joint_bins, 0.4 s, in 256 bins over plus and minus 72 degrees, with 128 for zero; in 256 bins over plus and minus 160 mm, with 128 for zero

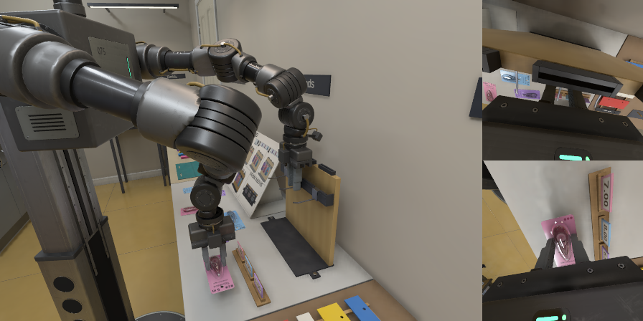R joints 74 19 -124 111 -60 -28 -107, 363 -170 59, 1 -4 -100, 96 28 0, 32. L joints 91 -18 -125 44 -65 25 -7, 599 -31 209, 0 1 -100, 28 -96 -1, 22. Torso joints 941. Base. Camera 448 -710 543, 0 94 -34, 100 -2 -5

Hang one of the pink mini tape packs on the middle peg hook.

140 127 133 129 110 150 188 62 137 137 143 145 118 127 142 143 128 128 128 128
